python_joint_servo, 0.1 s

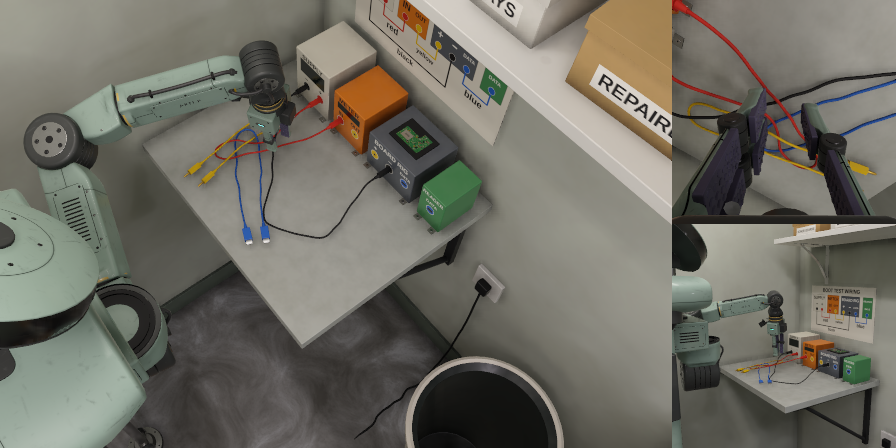R joints -82 109 74 102 -102 -96 35, 673 243 97, 14 12 -98, -84 -51 -18, 28. Torso joints 517. Base. Camera 235 -485 1196, 32 39 -86, 80 -60 3
arm.servo_j([-1.434, 1.896, 1.297, 1.779, -1.787, -1.677, 0.617])
arm.gripper.move(0.028)
torso.move(0.517)
base.move(0.000, 0.000, 0.000)

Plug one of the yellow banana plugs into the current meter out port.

arm.servo_j([-1.535, 1.873, 1.240, 1.906, -1.762, -1.681, 0.929])
